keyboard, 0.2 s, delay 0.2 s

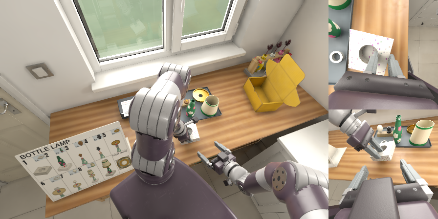R 212 748 271, -44 47 76, 86 0 50, 94. L 134 810 362, 45 89 8, 18 0 -98, 31. Base. Head 50 56. Camera 894, 0 83 56, 100 0 0

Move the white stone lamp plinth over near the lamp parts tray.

L> d4 f8 s3 e1 x14
